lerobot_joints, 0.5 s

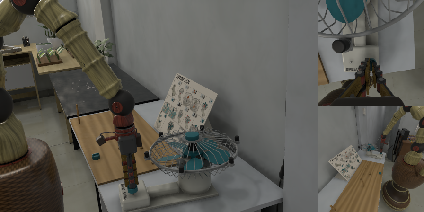R joints 33 6 41 102 0 31 -27, 423 -257 832, 0 0 -100, -11 -99 0, 5. Torso joints 169. Base. Camera 207 -1337 1476, 28 90 -33, 94 -32 -8
{"j1.pos": 33.4, "j2.pos": 6.3, "j3.pos": 40.7, "j4.pos": 102.0, "j5.pos": 0.2, "j6.pos": 30.7, "j7.pos": -27.5, "grip.pos": 4, "t1.pos": 168.8, "forward.pos": 0.0, "left.pos": 0.0, "turn_left.pos": 0.0}

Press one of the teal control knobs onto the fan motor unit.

{"j1.pos": 32.8, "j2.pos": 6.5, "j3.pos": 40.9, "j4.pos": 102.0, "j5.pos": 0.3, "j6.pos": 30.3, "j7.pos": -26.4, "grip.pos": 0, "t1.pos": 168.8, "forward.pos": 0.1, "left.pos": -0.1, "turn_left.pos": 0.0}
